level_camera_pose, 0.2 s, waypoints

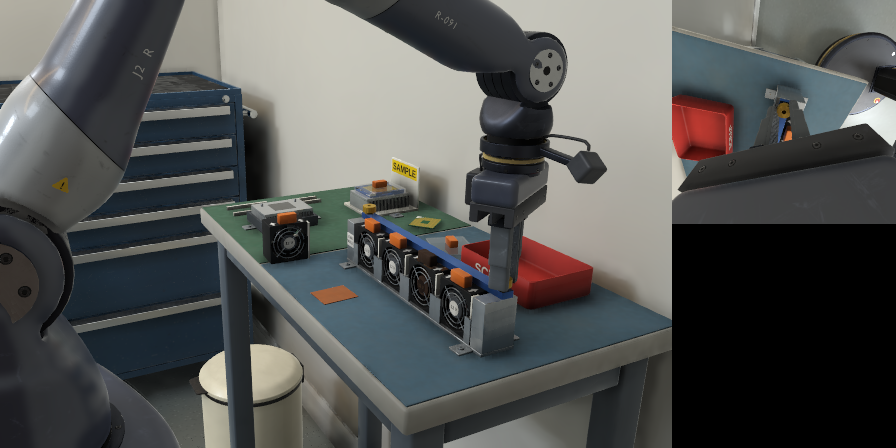R 184 292 683, 0 100 -1, -54 -1 -84, 18. Base. Camera 382, 0 32 95, 100 0 0
R546573421500600499446499416018 B500500500

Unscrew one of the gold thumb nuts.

R546573421500600499491499400010
